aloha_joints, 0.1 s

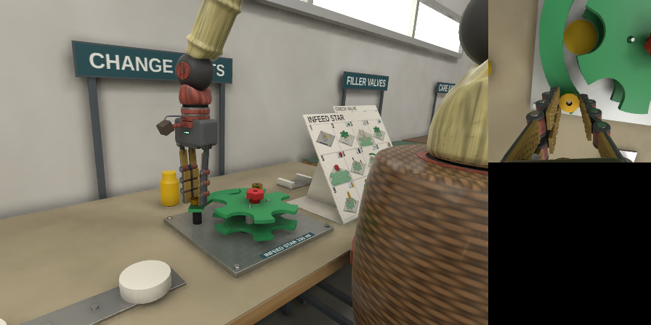R joints 2 19 41 92 0 28 101, 556 -19 903, 0 0 -100, -97 24 0, 27. Torso joints 310. Base. Camera 182 525 1140, 41 -88 -23, -90 -43 2
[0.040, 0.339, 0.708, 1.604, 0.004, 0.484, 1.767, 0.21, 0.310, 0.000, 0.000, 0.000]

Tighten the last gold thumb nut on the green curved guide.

[0.039, 0.339, 0.707, 1.605, 0.001, 0.486, 2.277, 0.14, 0.310, 0.000, 0.000, 0.000]
